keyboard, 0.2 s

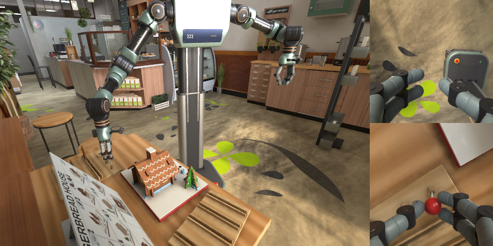R -354 466 679, 1 100 -4, 25 -5 -97, 15, tips 0 -17 146, 12 15 147, -12 15 147. L 526 214 977, 0 100 0, -96 0 -27, 17, tips 0 18 146, 12 -17 147, -12 -17 146. Base. Camera 546, -1 42 91, 100 2 0

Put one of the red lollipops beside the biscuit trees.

R> x14 thumb 0 4 -2 index 0 0 -1 middle 0 -1 -1
